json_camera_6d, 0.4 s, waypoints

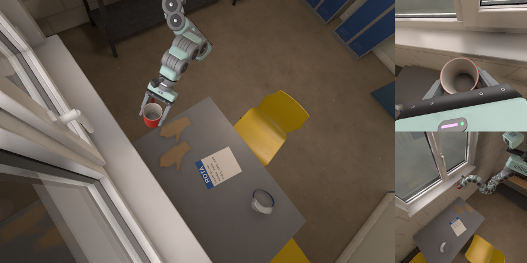R -193 -59 853, -45 77 45, -87 -50 -2, 79. Base. Camera 2171, 19 -31 -93
{"arm": {"position": [-0.193, -0.059, 0.853], "rotation": [-0.211, 0.402, -0.891, -0.868, -0.495, -0.018], "gripper": 0.079}, "base": [0.000, 0.000, 0.000]}

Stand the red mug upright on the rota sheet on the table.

{"arm": {"position": [-0.193, -0.059, 0.852], "rotation": [-0.211, 0.400, -0.892, -0.869, -0.495, -0.017], "gripper": 0.069}, "base": [-0.056, 0.118, 0.001]}
